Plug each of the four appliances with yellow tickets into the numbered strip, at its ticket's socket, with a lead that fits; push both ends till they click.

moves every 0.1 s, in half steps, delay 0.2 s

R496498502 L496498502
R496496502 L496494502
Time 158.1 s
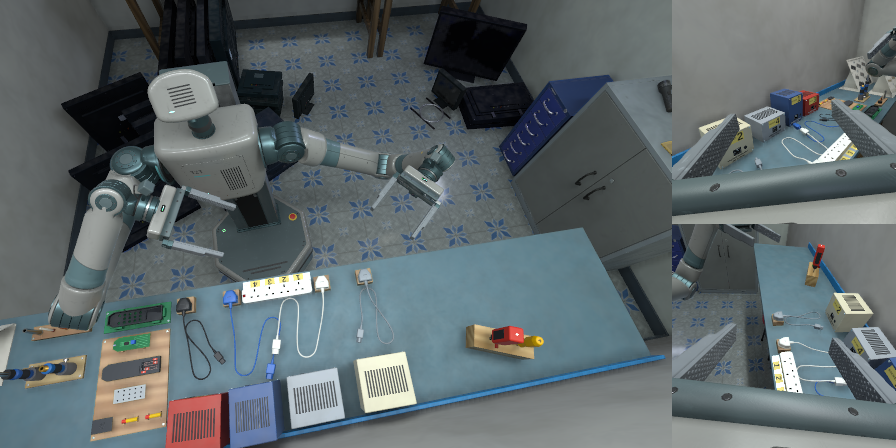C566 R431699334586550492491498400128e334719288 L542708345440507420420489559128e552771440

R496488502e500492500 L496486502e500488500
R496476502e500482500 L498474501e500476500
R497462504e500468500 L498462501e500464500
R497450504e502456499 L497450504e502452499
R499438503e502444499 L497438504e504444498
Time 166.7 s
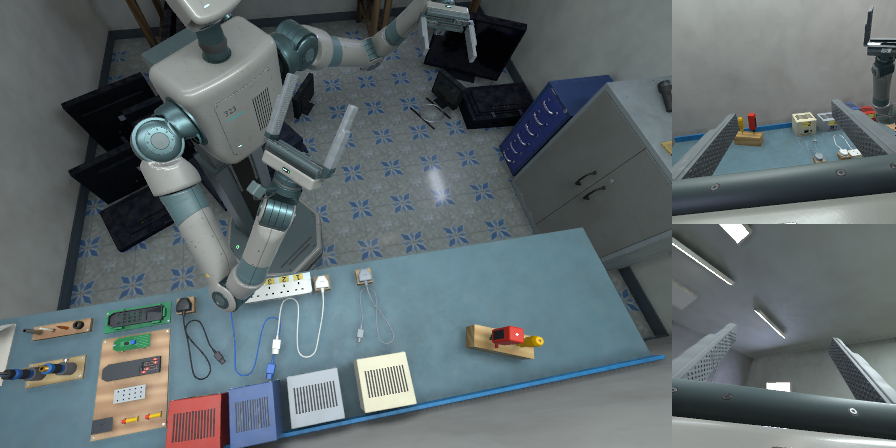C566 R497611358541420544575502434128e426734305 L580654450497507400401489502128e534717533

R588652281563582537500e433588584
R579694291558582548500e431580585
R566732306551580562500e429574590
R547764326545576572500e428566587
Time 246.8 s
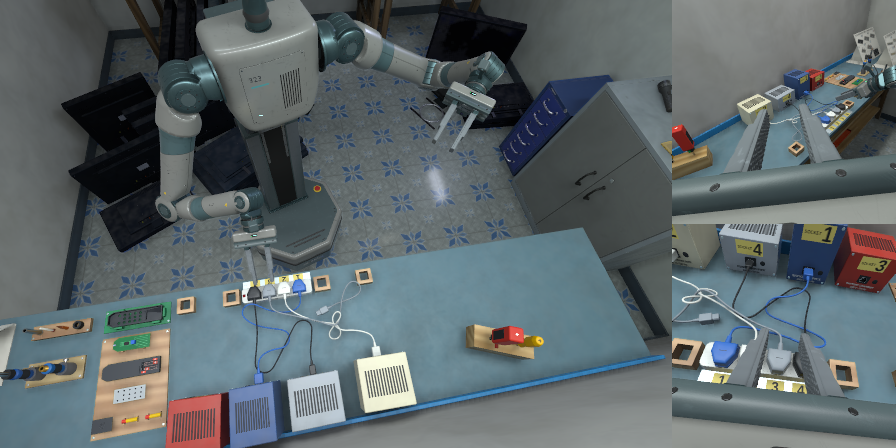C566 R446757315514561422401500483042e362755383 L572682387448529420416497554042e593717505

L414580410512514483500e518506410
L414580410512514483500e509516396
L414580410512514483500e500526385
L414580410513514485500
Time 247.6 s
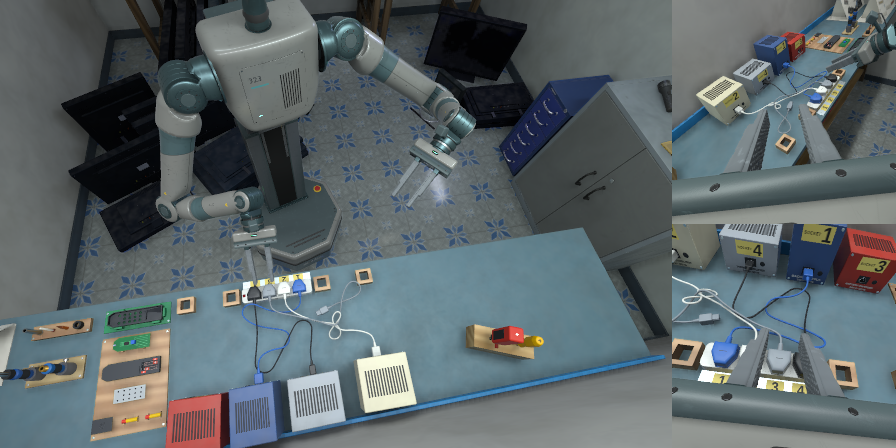C566 R446757315514561422401500483042e362755383 L544710356442549435426502567042e594722473

L417578411512514483500
L417578413513514485500
L417580413513514485500
L417580413512514483500
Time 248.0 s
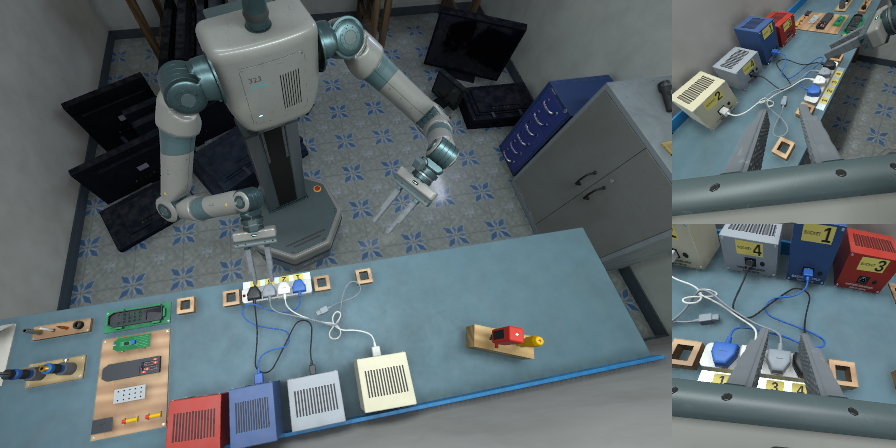C566 R446757315514561422401500483042e362755383 L533722343441557443432503573042e588726453

L419580412512514483500
L419578412512514483500e432506382
L419578412512514483500
L419578412512514483500
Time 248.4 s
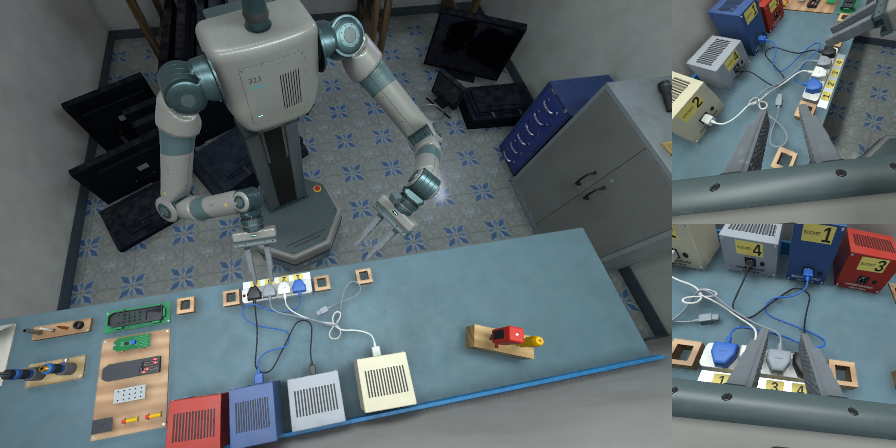C566 R446757315514561422401500483042e362755383 L518736327442567453439503579042e579727434

L420578414512514483500
L420578414512512483500
L423578415512512483500
L424578416511512486500
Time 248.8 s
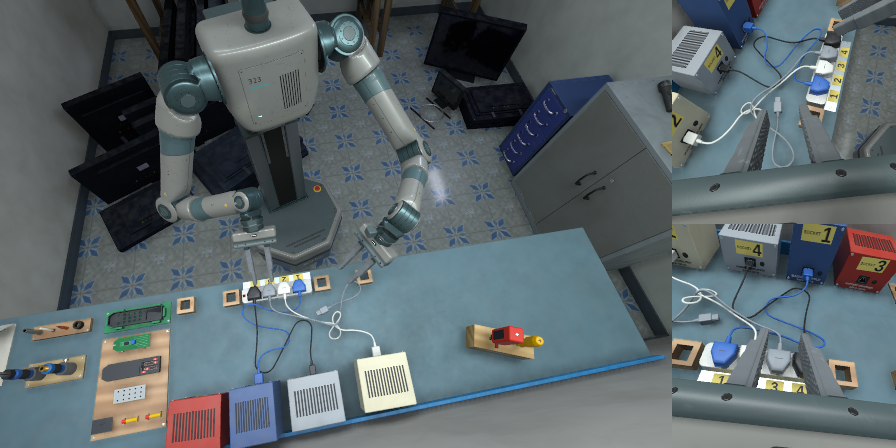C566 R445757315514561422401500483042e362755383 L507748314445574462445502584042e567726416

L432580426509510487500
L443582438508508489500
L457584456505506491500
L468586469
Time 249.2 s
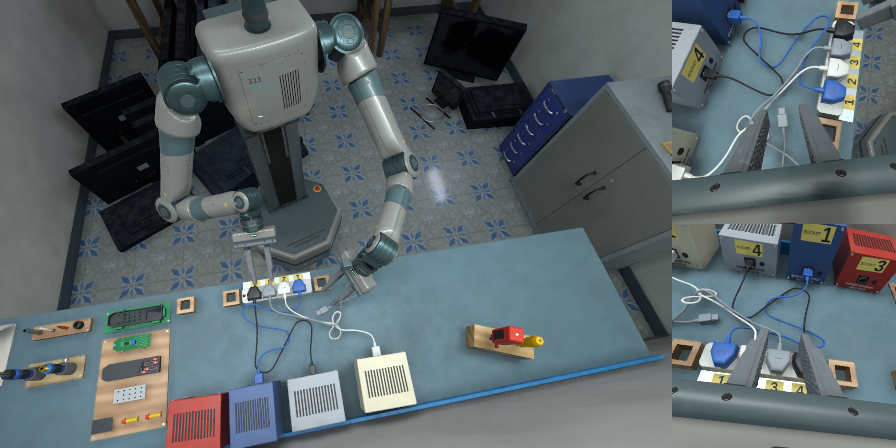C566 R445757314514561422401500483042e362755383 L495761301448580471451500587042e553722401

L476588482501502497500e444516484
L482584489
L489570494
L492550497
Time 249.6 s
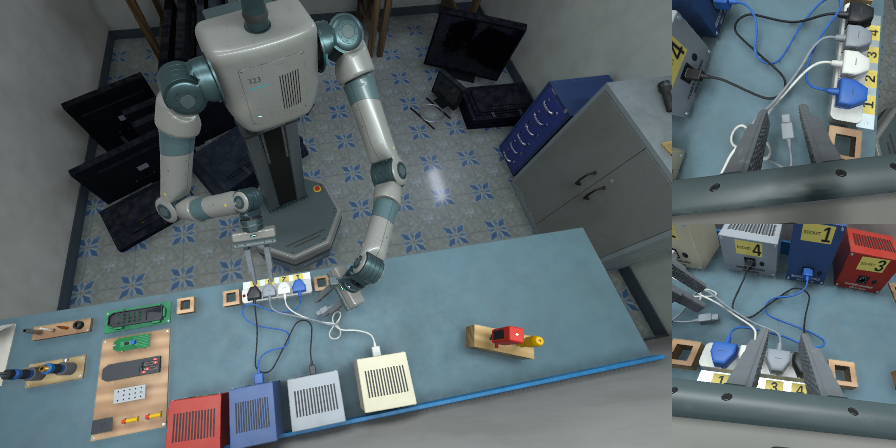C566 R445757315514561422401500483042e362755383 L490775296449582473453500588042e544723397

L497528499
hold
L502502504
hold
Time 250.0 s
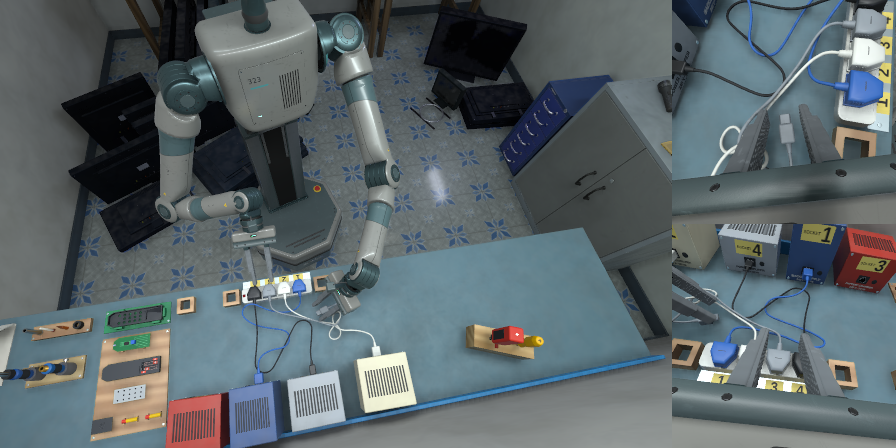C566 R445757315514561422401500483042e362755383 L489782296449582473453500588042e541725397

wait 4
R503496505 L500496504
hold
L503496505
L502496504
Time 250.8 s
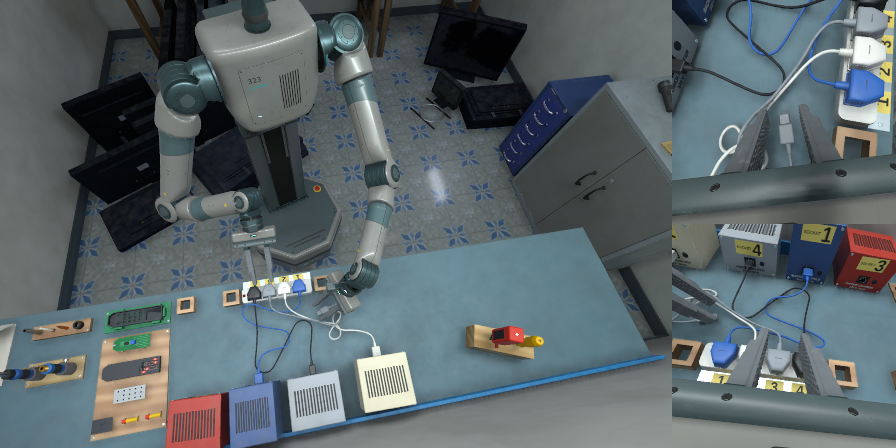C566 R445757315514561422401500483042e362755383 L489782296449582473453500588042e541725398

hold
hold
R501498502 L502502504500500500493
L504510505
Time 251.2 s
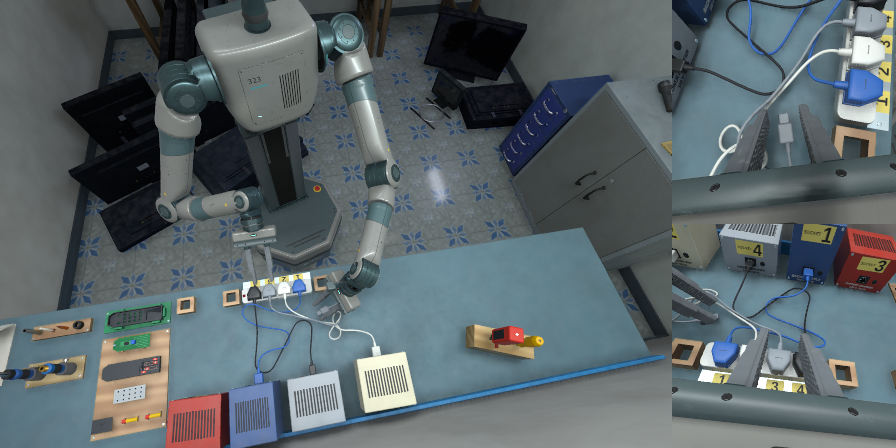C566 R446757315514561422401500483042e362755383 L489782296449582473453500588042e541725398

L506522504500498500500
L506532504
L504532505
L502524504
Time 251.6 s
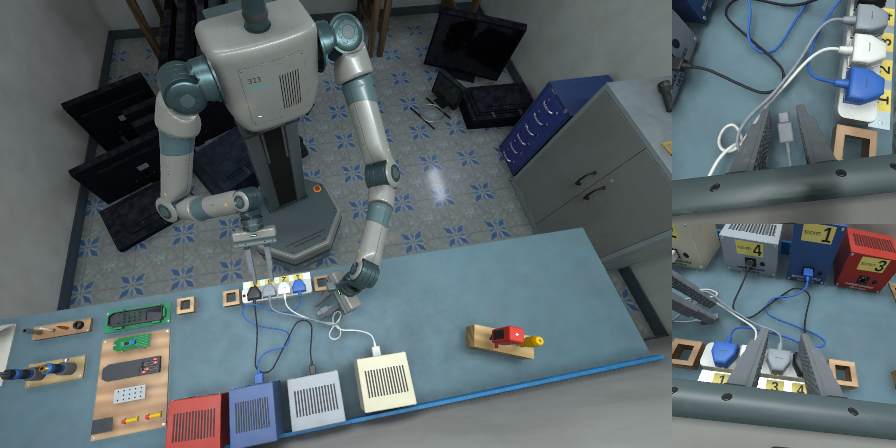C566 R446757315514561422401500483042e362755383 L490784296449582473452500588035e541726398

L502514504
hold
hold
hold
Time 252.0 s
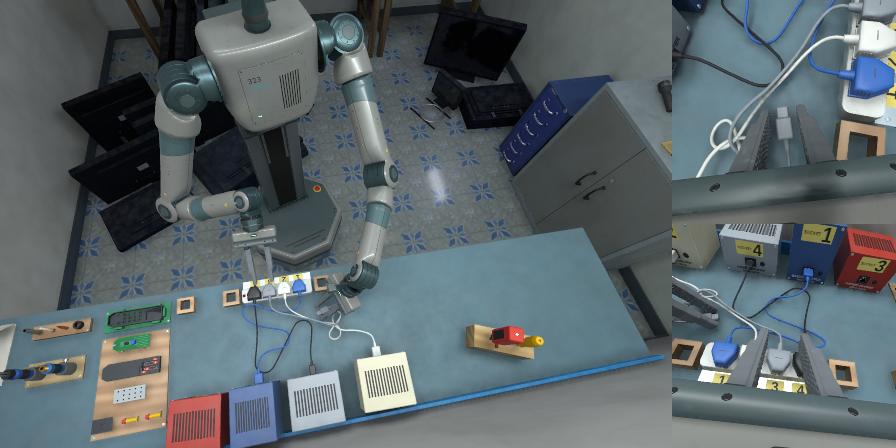C566 R446757315514561422401500483042e362755383 L490788296449582473452500588035e540727398

L501498502499500498465
hold
hold
hold
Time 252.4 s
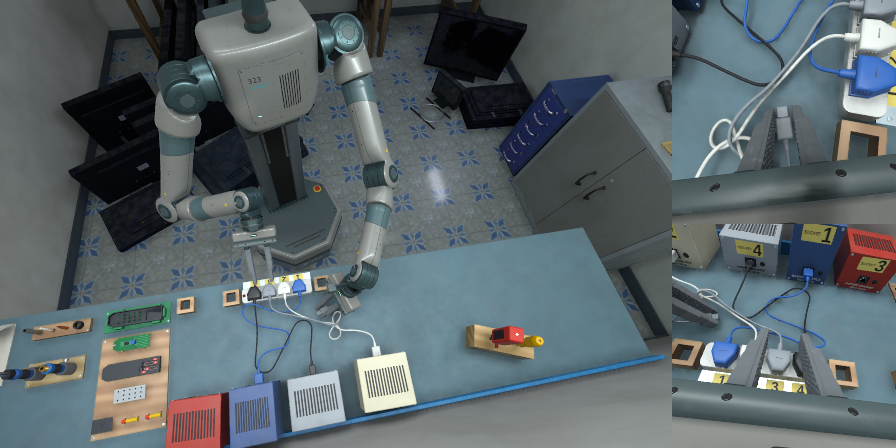C566 R446757315514561422401500483042e362755383 L490789296450582473452500588021e540727398

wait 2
L502486504
L502476504
L502458504501498502500
L500448504503496505500
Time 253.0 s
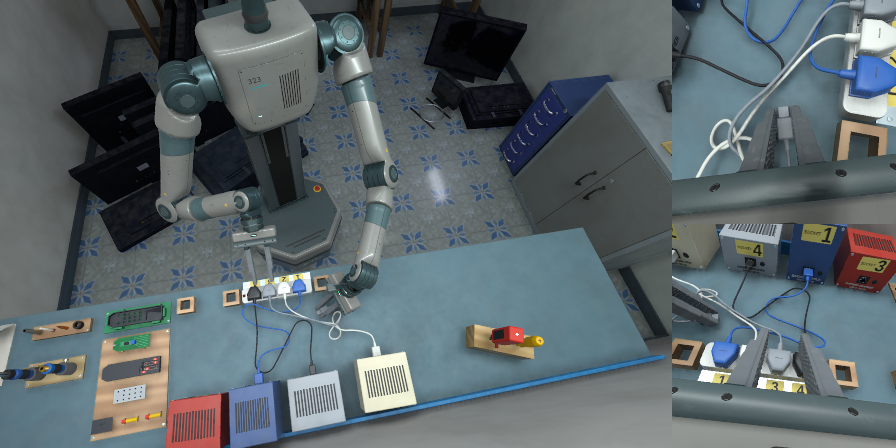C566 R446757315514561422401500483042e362755383 L490787296450582472452500588021e540726398

L498442505508490512500
L497446508514484516500
L495450509519478522500
L495456509523474527500
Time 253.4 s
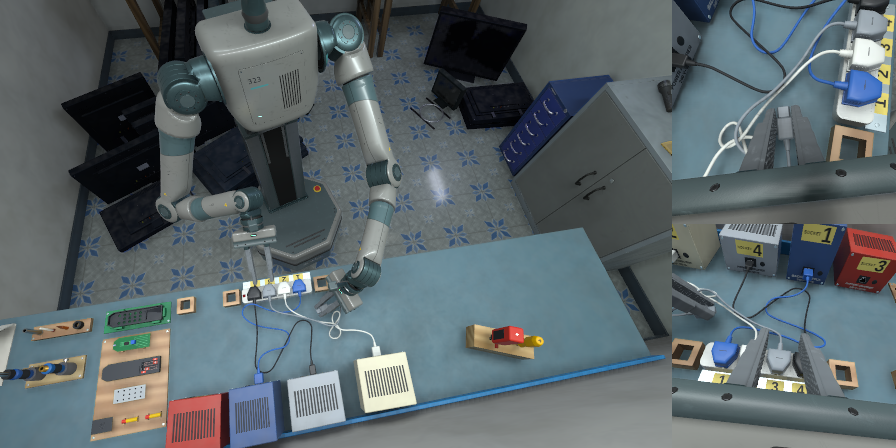C566 R446757315514561422401500483042e362755383 L490779296448581473448495585021e543725398

L495460509525472530500
L495464509525470530500e493508503
R504496503501500497500 L495468509525470530500
R506496504502502495500 L493470510525470530500
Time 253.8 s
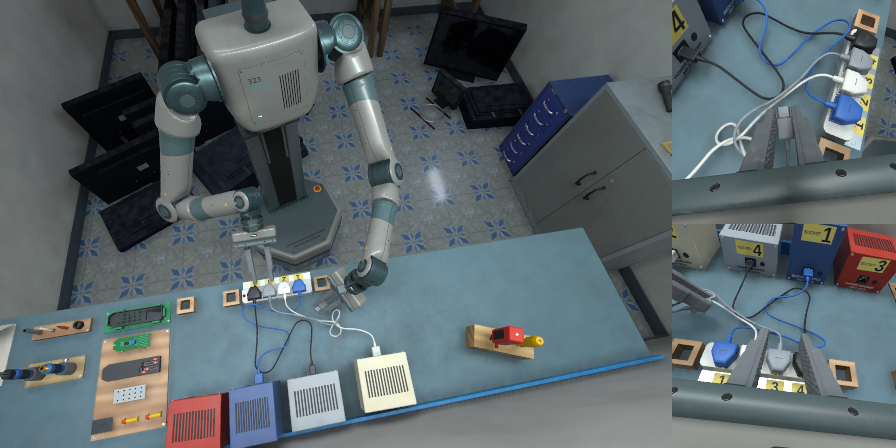C566 R446757315514561422401500483042e362755383 L489773297440576475438476575021e544725399

R512492503507504486500 L495470509525470530500
R519490502510508478500 L494470507525470530500
R524484500512510470500 L494470507525470530500
R529482500516512464500 L494470507525470530500
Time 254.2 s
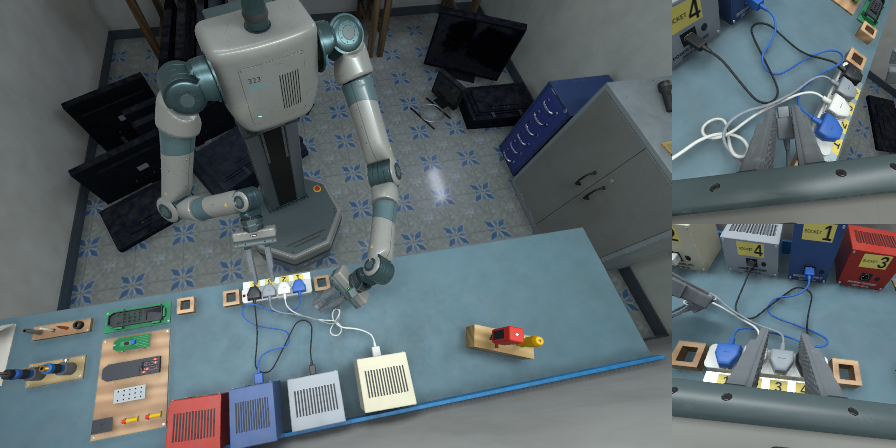C566 R447757315516562423401507485042e364755384 L488768298432568474433455559021e543727401

R531480501516512459500 L496470506525470530500
R533478500517514457500e536518516 L496470506527470529500
R534480502519514456500e538520520 L496472506527470529500
R533478500519514456500e540520519 L496472506525468530500
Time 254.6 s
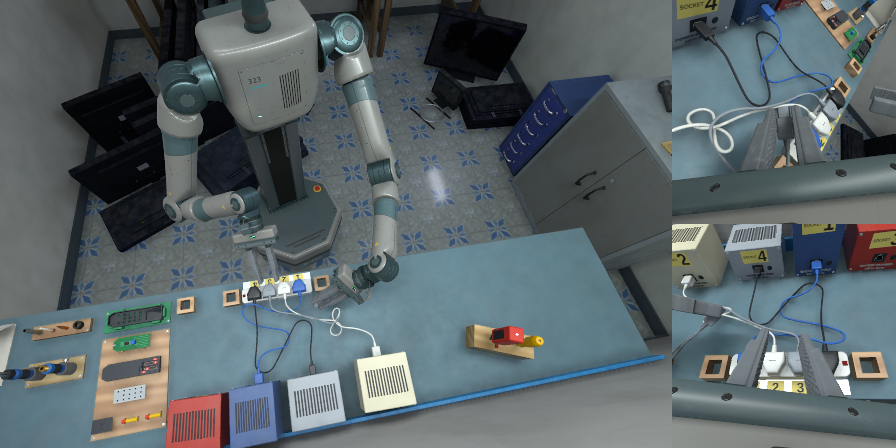C566 R452754314525565428404529493042e368757385 L487764299426560471433437539021e543730403

R535478499519512456500e537518518 L496470506525468530500
R535476499517512457500 L497472508525470530500
R533478500517514457500 L496470506525470530500
R533476500517514457500 L498470505525470530500
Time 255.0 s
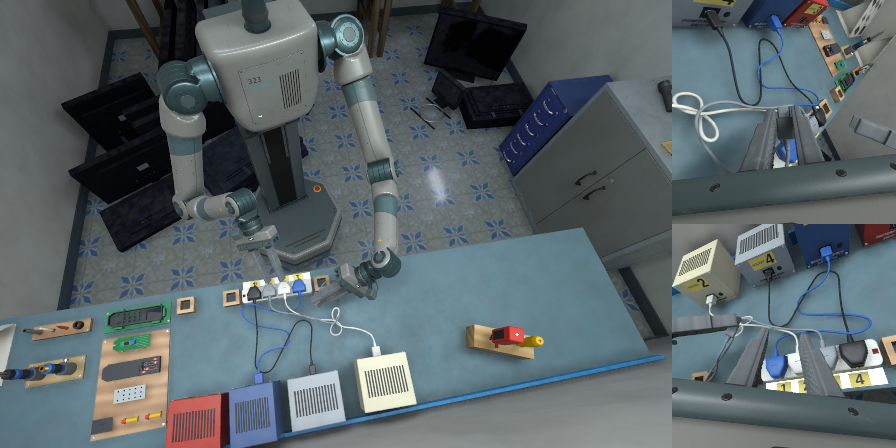C566 R457751314536565433414551504042e374760389 L487760300422552466440422518021e543734407

R533476500519514456500 L497470504525470530500
R535476499519514456500e545514525 L498470505525470530500
R533476500519514456500e548514526 L498472505525470530500
R533476500517514457500e549514530 L500472504525470530500
